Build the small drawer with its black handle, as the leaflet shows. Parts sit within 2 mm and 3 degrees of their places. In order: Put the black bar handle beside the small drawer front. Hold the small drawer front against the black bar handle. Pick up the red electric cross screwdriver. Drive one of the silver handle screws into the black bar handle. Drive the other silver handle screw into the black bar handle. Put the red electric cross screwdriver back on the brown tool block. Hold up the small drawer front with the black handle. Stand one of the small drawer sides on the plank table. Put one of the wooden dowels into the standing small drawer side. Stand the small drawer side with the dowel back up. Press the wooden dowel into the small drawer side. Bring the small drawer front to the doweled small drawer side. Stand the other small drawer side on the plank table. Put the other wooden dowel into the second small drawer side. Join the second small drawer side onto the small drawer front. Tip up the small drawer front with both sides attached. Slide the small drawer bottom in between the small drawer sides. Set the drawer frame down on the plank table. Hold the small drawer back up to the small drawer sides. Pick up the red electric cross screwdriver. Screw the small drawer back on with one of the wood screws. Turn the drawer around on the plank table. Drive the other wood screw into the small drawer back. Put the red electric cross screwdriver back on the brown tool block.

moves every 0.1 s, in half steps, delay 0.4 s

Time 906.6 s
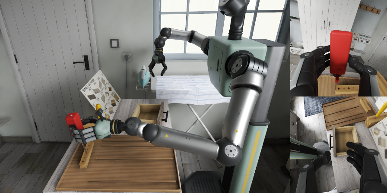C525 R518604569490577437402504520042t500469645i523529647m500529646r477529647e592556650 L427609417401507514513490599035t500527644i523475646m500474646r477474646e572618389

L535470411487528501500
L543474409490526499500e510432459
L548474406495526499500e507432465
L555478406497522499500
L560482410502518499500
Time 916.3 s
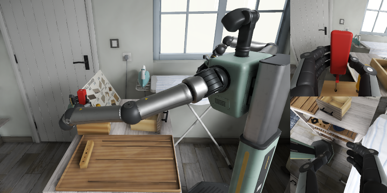C525 R604620598445577468453504588042t500469645i523529647m500529646r477529647e714573592 L405624510503499600600499497035t500528645i523475646m500475646r477475646e484600430

hold
L505506497
L505518497
L504530500
L503538501
L504536502
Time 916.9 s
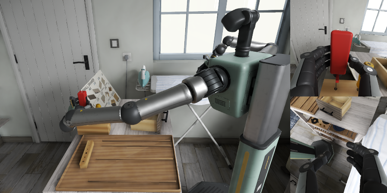C525 R604620598445577468453504588042t500469645i523529647m500529646r477529647e714573592 L405626510503499600600499497035t500528645i523475646m500475646r477475646e484601431

L504528500
L504518500
L504508500
L504500500
L504498500
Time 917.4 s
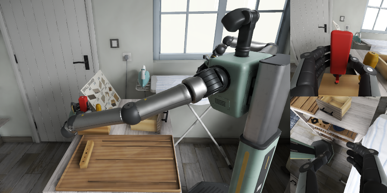C525 R604620598445577468453504588042t500469645i523529647m500529646r477529647e714573592 L405636510503499600600499497035t500528645i523475646m500475646r477475646e484605436

hold
hold
Lt500474491i500515496m500516495r500517495
Lt500491498i500505499m500506499r500506499
Lt500501500i500499500m500499500r500499500
hold
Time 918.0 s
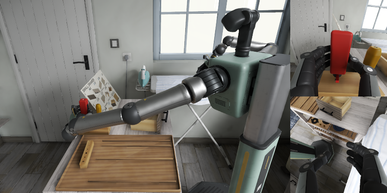C525 R604620598445577468453504588042t500469645i523529647m500529646r477529647e714573592 L405638510503499600600499497037t500529645i523475646m500475646r477474646e484605437

L504498500i500499500m500499500r500499500
Lt500500499i500499500
Lt500502500i500497500m500497500r500498500
Lt500506500i500492500m500492500r500493500
Lt500510500i500491500m500490500r500490500
Lt500507500m500493500r500493500
Lt500504500
Lt500501500
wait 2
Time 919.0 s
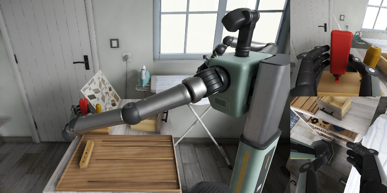C525 R604620598444577468453504588042t500469645i523529647m500529646r477529647e714573592 L405638510503499600600499497054t500537645i523466647m500465646r477465646e484605437

L502494485
L501490467
L501486448
L501480436
L502464438
L502448445
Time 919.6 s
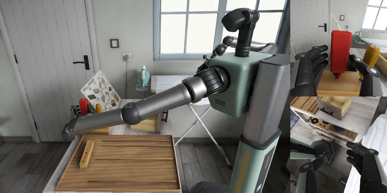C525 R604620598445577468453504588042t500469645i523529647m500529646r477529647e714573592 L405638506503499600600499497057t500539645i523464646m500463646r477464646e484605436

L502426457500500500500
L503410466
L503418475
L503440482
L504468491
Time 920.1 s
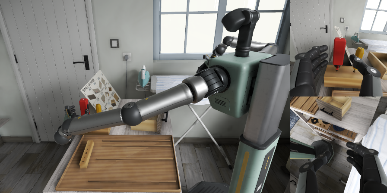C525 R604620598445577468453504588042t500469645i523529647m500529646r477529647e714573592 L404626491502499600600499498057t500539645i523464646m500463646r477464646e485598425

hold
hold
hold
hold
hold
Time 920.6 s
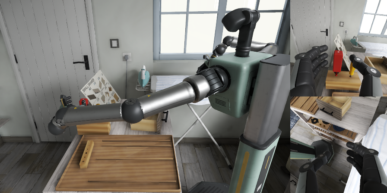C525 R604620598445577468453504588042t500469645i523529647m500529646r477529647e714573592 L404613487502499600600499498057t500539645i523464646m500463646r477464646e486592420

hold
hold
hold
hold
hold
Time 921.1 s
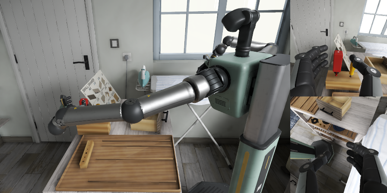C525 R604620598445577468453504588042t500469645i523529647m500529646r477529647e714573592 L404613487503499600600499497057t500539645i523464646m500463646r477464646e486592420

hold
hold
hold
hold
hold
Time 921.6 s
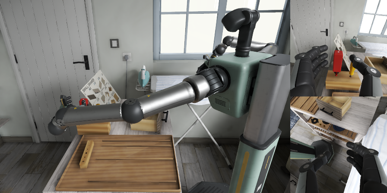C525 R604620598445577468453504588042t500469645i523529647m500529646r477529647e714573592 L404613487503499600600499497057t500539645i523464646m500463646r477464646e486592420

done
